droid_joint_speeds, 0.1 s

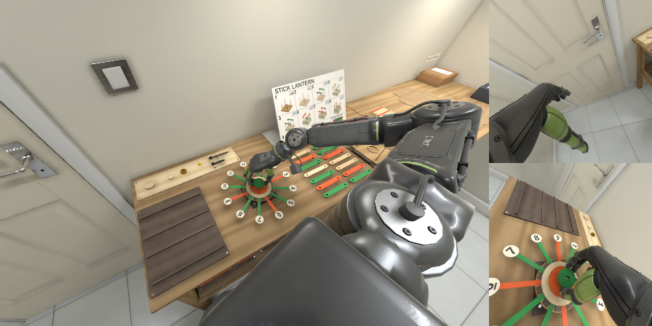R joints 92 93 -121 113 109 -32 -45, 346 -354 56, -1 4 -100, 68 74 2, 38, tips 15 19 125, 23 73 125, 6 72 125, -10 41 60, -22 40 54. L joints -24 74 69 113 86 -100 8, 324 493 344, 0 0 -100, -100 0 0, 96, tips 15 12 123, 21 -106 124, 4 -106 125, -13 -107 122, -28 -104 102. Torso joints 442. Base. Head -41 48. Camera 80 -52 604, 50 -44 -74, -66 -75 0

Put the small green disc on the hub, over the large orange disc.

[-0.05, -0.03, -0.04, -0.04, 0.05, 0.08, -0.08, 0.76, 0.000, 0.000, 0.000, 0.000, 0.000, 0.000, 0.000, 0.000, 0.000, 0.000, 0.000, 0.000, 0.000, 0.000, 0.000, 0.00, 0.00, 0.00, 0.00, 0.00, 0.00, 0.00, 0.00, 0.000, 0.000, 0.000, 0.000, 0.000, 0.000, 0.000, 0.000, 0.000, 0.000, 0.000, 0.000, 0.000, 0.000, 0.000, 0.000, 0.000, 0.000, 0.00, 0.00, 0.00]
